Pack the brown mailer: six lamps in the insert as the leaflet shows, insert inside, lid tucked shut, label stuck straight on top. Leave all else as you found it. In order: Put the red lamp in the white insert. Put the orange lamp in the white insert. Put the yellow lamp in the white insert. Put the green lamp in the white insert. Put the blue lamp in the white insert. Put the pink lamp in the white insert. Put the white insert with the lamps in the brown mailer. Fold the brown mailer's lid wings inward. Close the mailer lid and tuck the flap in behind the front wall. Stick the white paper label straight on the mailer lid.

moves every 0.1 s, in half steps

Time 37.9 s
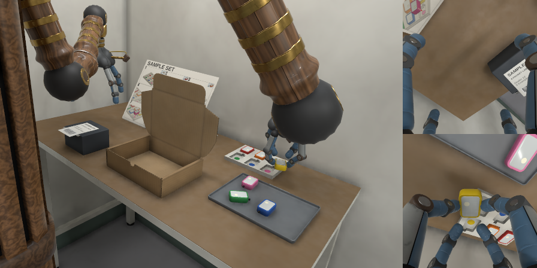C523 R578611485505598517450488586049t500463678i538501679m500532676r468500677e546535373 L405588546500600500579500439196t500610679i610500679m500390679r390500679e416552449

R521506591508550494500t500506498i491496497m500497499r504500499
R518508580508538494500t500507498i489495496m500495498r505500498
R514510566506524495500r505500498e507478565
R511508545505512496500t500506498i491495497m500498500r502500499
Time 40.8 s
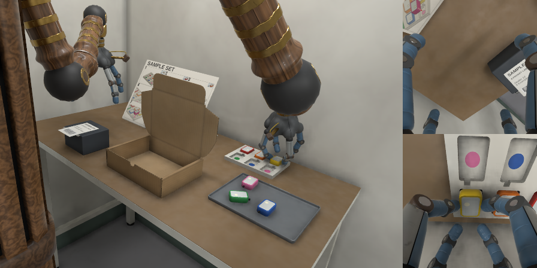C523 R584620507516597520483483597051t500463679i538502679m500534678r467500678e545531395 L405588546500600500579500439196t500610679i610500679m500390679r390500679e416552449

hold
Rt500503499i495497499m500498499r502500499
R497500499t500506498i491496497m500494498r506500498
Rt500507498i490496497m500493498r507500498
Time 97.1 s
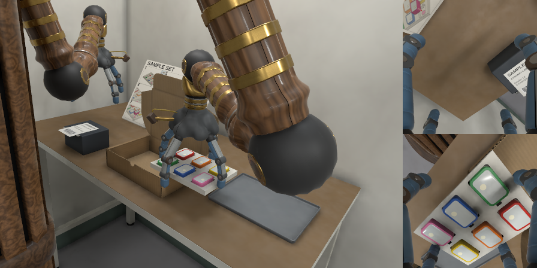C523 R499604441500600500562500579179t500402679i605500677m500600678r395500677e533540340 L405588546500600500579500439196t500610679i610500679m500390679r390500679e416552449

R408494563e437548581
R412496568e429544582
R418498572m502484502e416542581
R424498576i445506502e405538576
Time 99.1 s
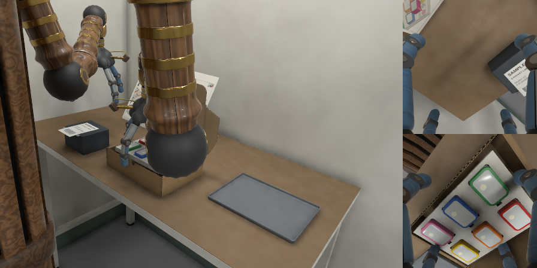C523 R469610470500600500562500579178t500402679i605500677m500599679r395500677e495556370 L404588546500600500579500439196t500610679i610500679m500390679r390500679e416552449

R499538498i445507502
R501538497m501479503
R501538497
R500536496e498500496
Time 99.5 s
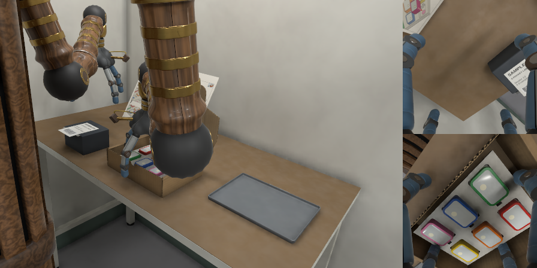C523 R469619470500600500561500579178t500402679i605500677m500599679r395500677e497556370 L404588546500600500579500439196t500610679i610500679m500390679r390500679e416552449

R498528496e497500497
R499520498i445508502
R499514498m502478503
R499508498
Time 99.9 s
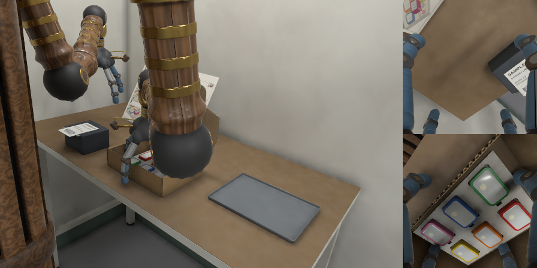C523 R469624470500600500562500579178t500402679i605500677m500599679r395500677e497556370 L404588546500600500579500439196t500610679i610500679m500390679r390500679e416552449

Rr554507502
hold
R501498497m502477503
hold
Ri493500502m500499500r506500502
Rt500499500i494500502m500501500r505500502
Rt500495500i498500502m500504500r502500502
Rt500491500i501501502m500507501r499501502
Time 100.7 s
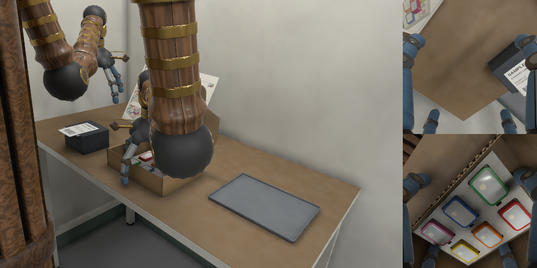C523 R469625470500600500561500579182t500400679i607499677m500601679r393499677e497556369 L404588546500600500579500439196t500610679i610500679m500390679r390500679e416552449

Rt500491500i502501502m500508500r497501501
Rt500494500i502501501
hold
Rm500504499
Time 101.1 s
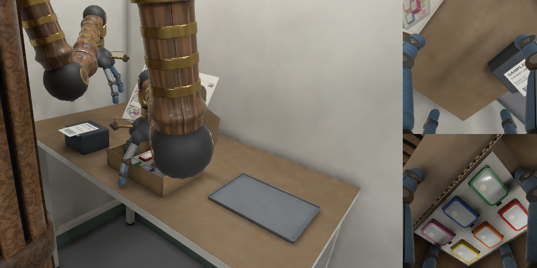C523 R469624470500600500561500579196t500390679i610500679m500606680r391500679e497556369 L404588546500600500579500439196t500610679i610500679m500390679r390500679e416552449

Rm500505499
Rm500506498r499499500
R499494498
R498488496m500505498
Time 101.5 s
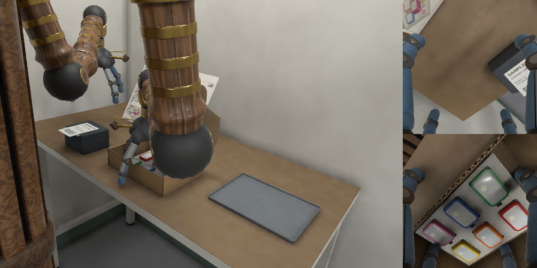C523 R469624470500600500562500579196t500390679i610500679m500609679r390500679e497556370 L404588546500600500579500439196t500610679i610500679m500390679r390500679e416552449

R498482495m500505498
R498476495
R498464495
R498454495
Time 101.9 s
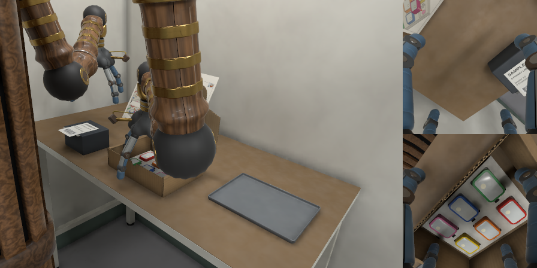C523 R468619469500600500562500579196t500390679i610500679m500612678r390500679e498556369 L404588546500600500579500439196t500610679i610500679m500390679r390500679e416552449

R498442496
R499436498m500499501e472504506
R499444498m500498501
R499458498m500497501
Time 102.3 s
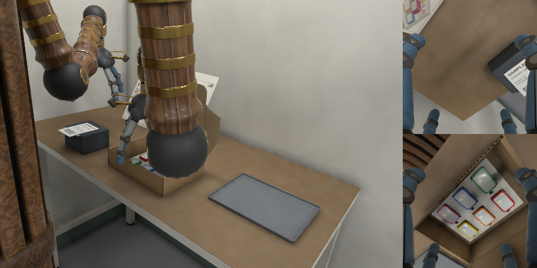C523 R468606469500600500562500579196t500390679i610500679m500612678r390500679e495556370 L404588546500600500579500439196t500610679i610500679m500390679r390500679e416552449

R499478498
hold
hold
hold
hold
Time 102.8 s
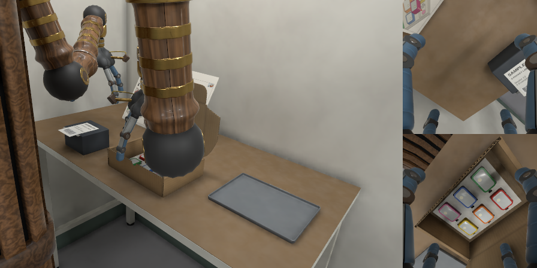C523 R468603469500600500561500579196t500390679i610500679m500609679r390500679e493556371 L404588546500600500579500439196t500610679i610500679m500390679r390500679e416552449

R499498498500502500500t500505500i494500500m500495500r505500500
R499498498502504499500t500511500i489500500m500489500r511500500
R500496500504506498500t500511500i488500500m500488500r512500500
R501496502504508498500t500509500i488500500m500489500r511500500
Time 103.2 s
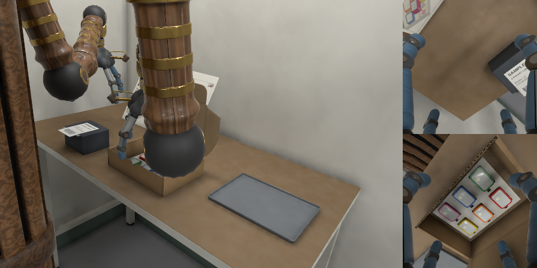C523 R468603469501600501564498577176t500402679i598500679m500598679r402500679e494556370 L404588546500600500579500439196t500610679i610500679m500390679r390500679e416552449

R499496503504508500500t500506500i488500500m500489500r511500500
R498496501504508500500t500505500i488500500m500489500r511500500
R500496500505508498500t500505500i488500500m500489500r511500500
R501496502505508498500t500507500i488500500m500489500r511500500
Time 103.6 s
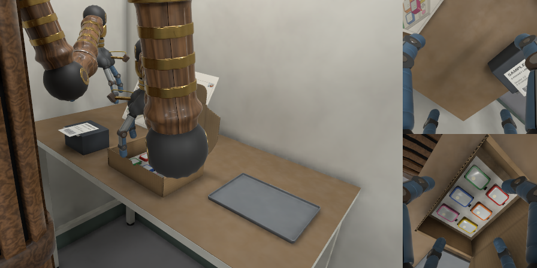C523 R468602470502600505569495572156t500409679i583500679m500584679r415500679e495556370 L404588546500600500579500439196t500610679i610500679m500390679r390500679e416552449

R501498502504508500500t500508500i488500500m500489500r512500500
R498498501504508500500t500509500i488500500m500489500r512500500
R498496501504508498500t500509500i488500500m500489500r512500500
R501496502504508498500t500509500i488500500m500488500r512500500
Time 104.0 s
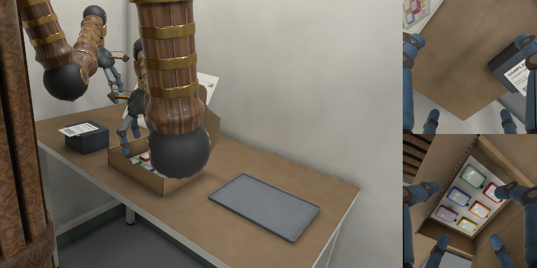C523 R468602471503600507574493567131t500420679i569500679m500571679r430500679e496556369 L404588546500600500579500439196t500610679i610500679m500390679r390500679e416552449

R501496502504510500500t500509500i488500500m500488500r512500500
R501496502504510498500t500509500i488500500m500488500r512500500
R499496503504508498500t500510500i488500500m500488500r512500500
R498496501504508500500t500512500i488500500m500488500r512500500
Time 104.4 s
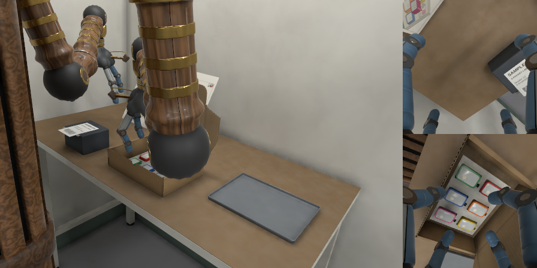C523 R468601473504599510578491562105t500432679i555500679m500557679r444500679e496556369 L404588546500600500579500439196t500610679i610500679m500390679r390500679e416552449

R498496501506508499500t500512500i488500500m500487500r512500500
R499496503505508498500t500512500i495500500m500494500r505500500
R501496502504508498500t500513500i496500500m500494500r506500500
R500498500504508498500t500513500i498500500
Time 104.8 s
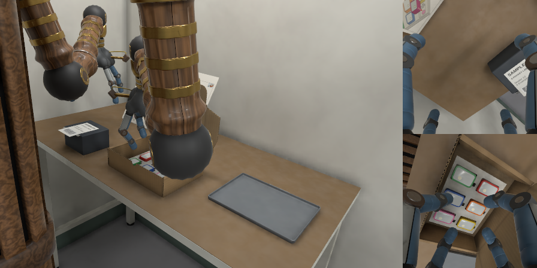C523 R468601474506599513582488556079t500449679i546500679m500547679r453500679e497556369 L404588546500600500579500439196t500610679i610500679m500390679r390500679e416552449

R499498503504508498500t500506498i488500497m500488497r512500497
R499496503504508500500t500502500i499500500m500498500r501500500
R498496501504508500500t500502500
R500496500505508498500m500504501
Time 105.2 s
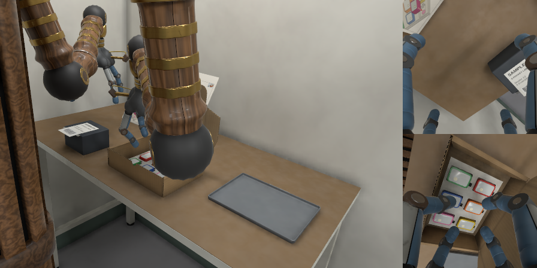C523 R468600475507599516585486550070t500454679i543500679m500543679r456500679e497556369 L404588546500600500579500439196t500610679i610500679m500390679r390500679e416552449

R501496502505508498500
R499496503504508498500
R499498503504508498500
R498498501504510500500
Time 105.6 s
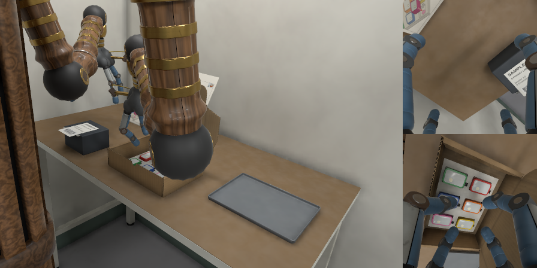C523 R468600476510598518588483545070t500455679i545500679m500544679r455500679e497556369 L404588546500600500579500439196t500610679i610500679m500390679r390500679e416552449

R500496500504508500500
R501496502504508498500
R501496502504508498500
R498496501504508498500
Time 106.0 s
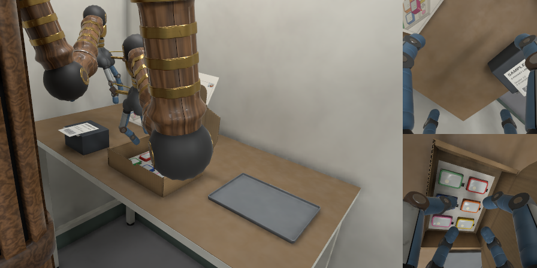C523 R468599477512597520591481538070t500455679i545500679m500545679r455500679e497556368 L404588546500600500579500439196t500610679i610500679m500390679r390500679e416552449

R499496503505508498500
R499496503506508499500
R499498503504510500500
R501498502504510498500e487502499
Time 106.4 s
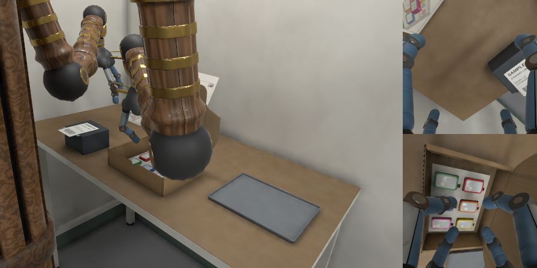C523 R468598478513597522593480532070t500455679i545500679m500545679r455500679e496556368 L404588546500600500579500439196t500610679i610500679m500390679r390500679e416552449

R498496501504508498500
R498496501504508498500
R499496503505508498500
R499496503506508499500
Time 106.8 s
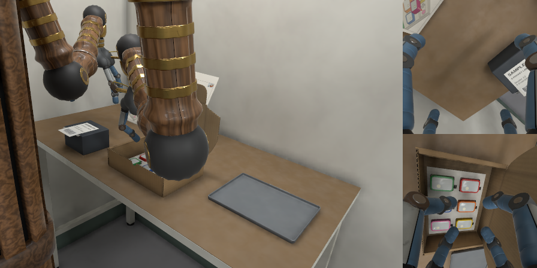C523 R467598479517595525594477524070t500455679i545500679m500545679r455500679e495556368 L404588546500600500579500439196t500610679i610500679m500390679r390500679e416552449

R500496500504508500500
R500496500504508498500
R499496503504508498500
R499498503504508498500
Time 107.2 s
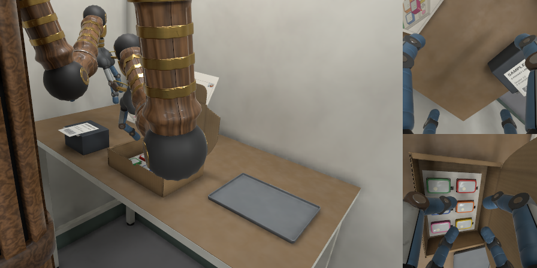C523 R468597480519595526596476517070t500455679i545500679m500545679r455500679e494556368 L404588546500600500579500439196t500610679i610500679m500390679r390500679e416552449

R499498503504508498500
R501498502504508498500
R501502502504508498500
R501510502504508500500
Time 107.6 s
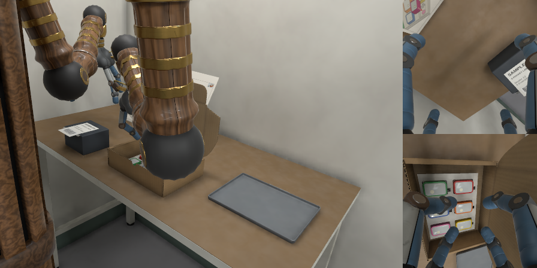C523 R468597481521594527596475512070t500455679i545500679m500545679r455500679e493556369 L404588546500600500579500439196t500610679i610500679m500390679r390500679e416552449

R503530503
R507548506502502499500
R507556506
R506552504
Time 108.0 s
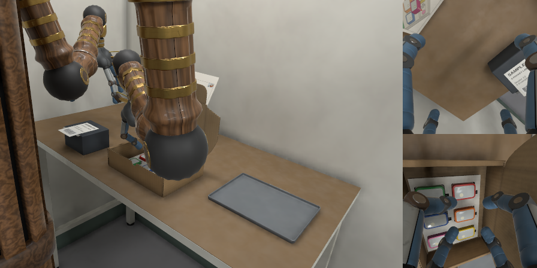C523 R469607482522593528596474509070t500455679i545500679m500545679r455500679e495556368 L404588546500600500579500439196t500610679i610500679m500390679r390500679e416552449

R503542501e516498502
R499530498
R499524498
R502522499
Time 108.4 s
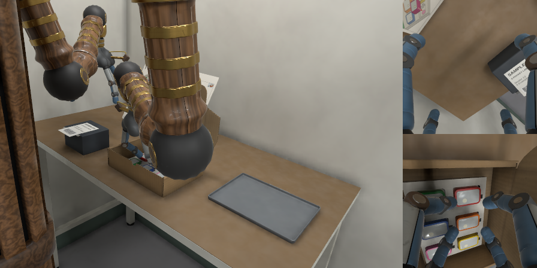C523 R469616483522593528596474509070t500455679i545500679m500545679r455500679e497556369 L404588546500600500579500439196t500610679i610500679m500390679r390500679e416552449

R503516501
R506508504
R508502507
R509500509
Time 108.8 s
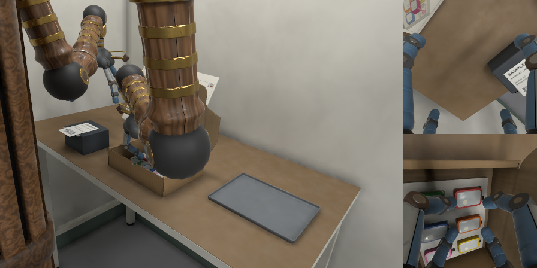C523 R470617484522594528596475509070t500455679i545500679m500545679r456499679e496556369 L404588546500600500579500439196t500610679i610500679m500390679r390500679e416552449

R507494506r500501500
R503482501
R498462496r500501500
R494444492
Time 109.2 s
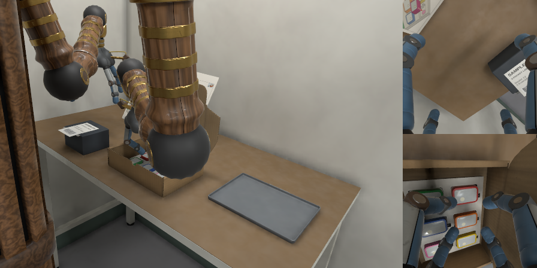C523 R470611485522593528596475509070t500455679i545500679m500545679r455500679e496556369 L404588547500600500579500439196t500610679i610500679m500390679r390500679e416552449

R492428488
R492420488
R493430490
R494450492e475504502
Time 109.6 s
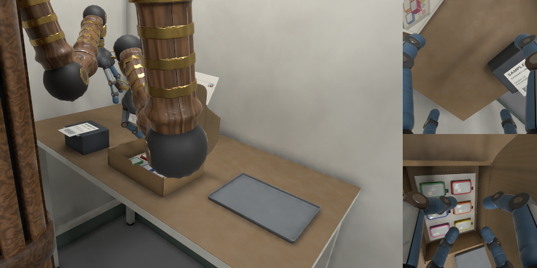C523 R469597483521593529596475509070t500455679i545500679m500545679r455500679e495556370 L404588546500600500579500439196t500610679i610500679m500390679r390500679e416552449

R498474495
hold
hold
hold
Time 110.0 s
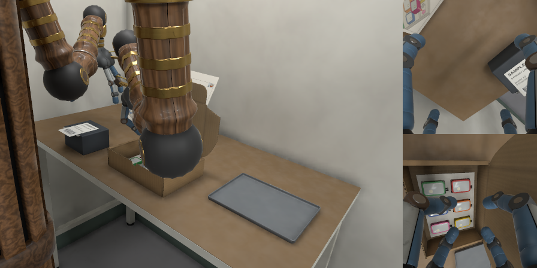C523 R469594482522593528596475509070t500455679i545500679m500545679r455500679e492556370 L404588546500600500579500439196t500610679i610500679m500390679r390500679e416552449

B499500501
B493501505
B482502513
B468502522
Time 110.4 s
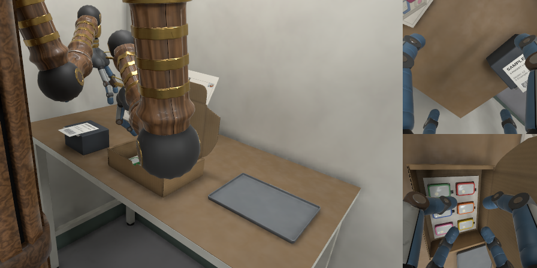C523 R465595481521594528596475511070t500455679i545500679m500545679r455500679e490556369 L400588544499600500580500440196t500610679i610500679m500390679r390500679e412552446

B457503530
B448503536
B442503541
B439503543
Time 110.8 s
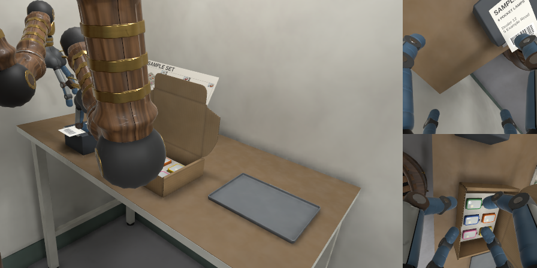C523 R436594466518593531594475523070t500455679i545500679m500545679r455500679e478556360 L363588520500600500587500451196t500610679i610500679m500390679r390500679e391552428

B439504543
B443503541
B449503537
B458502530
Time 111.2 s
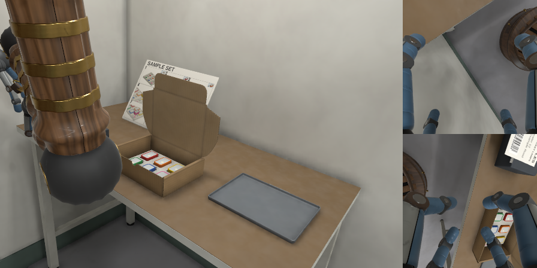C523 R413594450515593533591474533070t500455679i545500679m500545679r455500679e464556348 L334588496500600500592500460196t500610679i610500679m500390679r390500679e370552405

B469502522
B481501514
hold
hold
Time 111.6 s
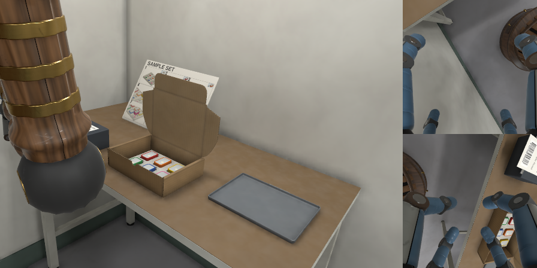C523 R404594443513593534589474537070t500455679i545500679m500545679r455500679e459556343 L324588485500600500594500465196t500610679i610500679m500390679r390500679e363552396

hold
hold
hold
hold
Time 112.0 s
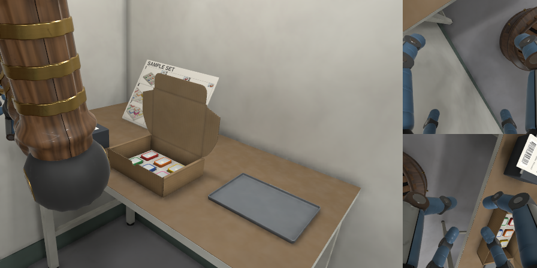C523 R404594444513593533590475537070t500455679i545500679m500545679r455500679e460556343 L324588486500600500594500465196t500610679i610500679m500390679r390500679e364552396

hold
hold
hold
R510496497500498500500t500503500i497500500m500497500r503500500 L508498499502504498500t500496500i496500500m500504500r504500500
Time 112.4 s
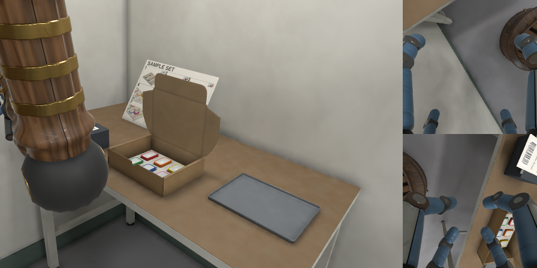C523 R404594443513593533589475537070t500455679i545500679m500545679r455500679e460556343 L324588486500600500593500464196t500610679i610500679m500390679r390500679e363552396

R519492494498496500500t500506498i491500497m500491497r509500497 L516498500503510496500t500490500i490500500m500510500r510500500
R535488490496492500500t500502500i498500500m500498500r502500500 L528498501505518493500t500488500i488500500m500512500r512500500
R551482488494488501500t500505499i492500498m500492498r507500498 L539498505507526491500t500490500i489500500m500511500r511500500
R563480486492486501500t500512496i484500494m500484494r515500494 L549498508509532489500t500494500i489500500m500511500r511500500
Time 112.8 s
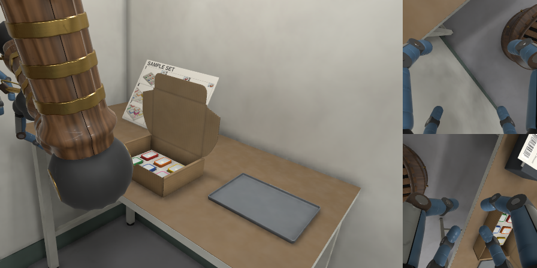C523 R413591442510595531586476544057t500461678i537500677m500537677r462500677e468555343 L331588487506600504586497450172t500596679i595500679m500404679r404500679e363553394

R571478485490486501500t500499501i502500501m500503501r498500501e554488495 L556498509510538485500t500495500i489500500m500511500r511500500
R575476485490484499500m500508503e551488492 L558498509510540485500t500495500i489500500m500511500r511500500
R572476483490484499500 L558498509510538485500t500493500i489500500m500511500r511500500
R572476483490484501500 L558498509510538485500t500492500i489500500m500511500r511500500
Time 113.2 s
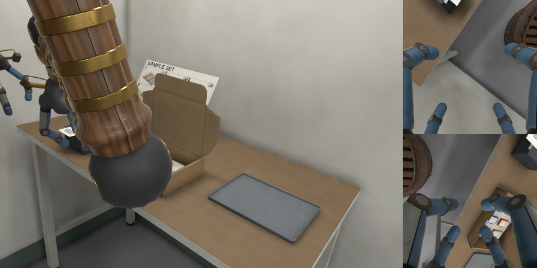C523 R429586438507597525580480556063t500459679i540500679m500541679r459500678e482552342 L345588490518598508567493426151t500589679i582500679m500418679r418500679e361553391

R573476485490484501500t500499500 L556500509510538483500t500492500i489500500m500511500r511500500
R573476485490484499500i501500500 L556500511510538483500t500492500i489500500m500512500r512500500
R573476485488484499500 L556498511512538484500t500491500i488500500m500512500r512500500
R573476485488484499500 L556500511512538484500t500491500i488500500m500512500r512500500
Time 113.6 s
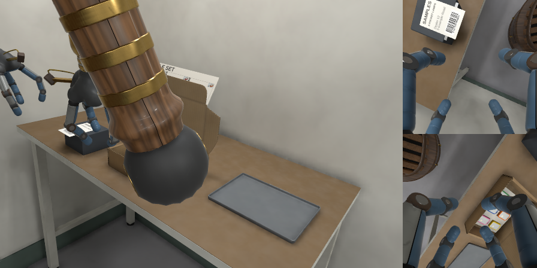C523 R443582436504598519573484566064t500458679i541500679m500542679r459500679e494548340 L356588493530595508544493411129t500579679i570500679m500430679r430500679e360554392

R570476483490484501500 L556500511510538485500t500491500i488500500m500512500r512500500
R571476485490484501500 L556498511510538485500t500491500i488500500m500512500r512500500
R573476485490484499500e575458503 L556498513512538482500t500489500i488500500m500512500r512500500
R573478485490484499500e604434511 L556500513512538482500t500488500i487500500m500513500r513500500
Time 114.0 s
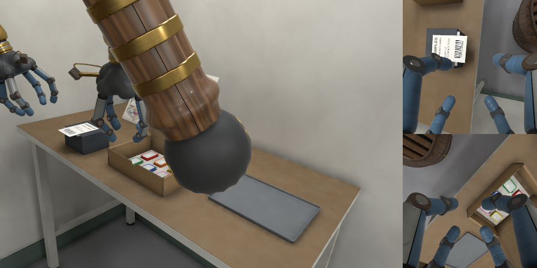C523 R461576432502599512563490577064t500458679i541500679m500542679r459500679e506541338 L371588496545589503512498401099t500565679i554500679m500446679r446500679e362553395

R571476485490484499500e612420512 L556500513510538485500t500488500i487500500m500513500r513500500
R571476485490484501500e608412511 L558498513510538485500t500487500i494500500m500506500r506500500
R571476485490484501500e602404508 L556496511510538487500t500487500i494500500m500506500r506500500
R569476487490484501500e594396508 L554490513511538489500t500487500
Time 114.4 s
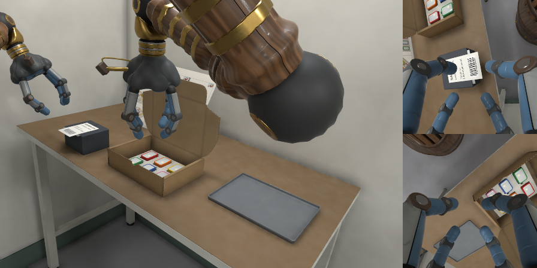C523 R477571429501600504553496585064t500458679i542500679m500542679r459500679e530522340 L384587499553584495481506402073t500549679i544500679m500456679r456500679e366550402

R564476492492482501500e573410503 L553484518513536492500t500497499i492500498m500508498r508500498e504488536
R555480501494482501500e544442501 L547476518512532497500t500489496i481500493m500519493r519500493e478496533
R543484509496482500500e527464503 L538474515510526501500t500497499i498500499m500502499r502500499e468500532
R536486512498482500500e521470505 L534472516510524501500t500490498i492500497m500508497r508500497e468498534
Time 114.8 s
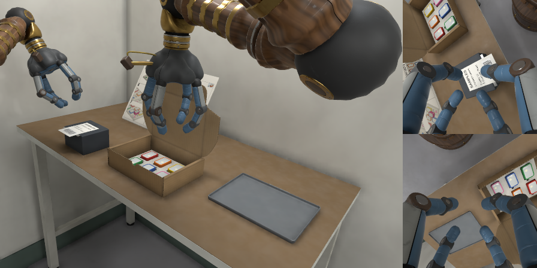C523 R489567430500600501540499592064t500458679i542500679m500542679r459500679e542507340 L395582503552585489459514410054t500540677i533500676m500467676r467500676e364548409

R534488518500480500500 L536470516510524501500t500502502i510500504m500490504r490500504e468496536
R531490522502480500500 L536468516510522503500m500492503r492500503e471492540
R531490522502478500500 L538468515510524503500e475488543
R533488526502476500500 L540464517510526503500e478484549
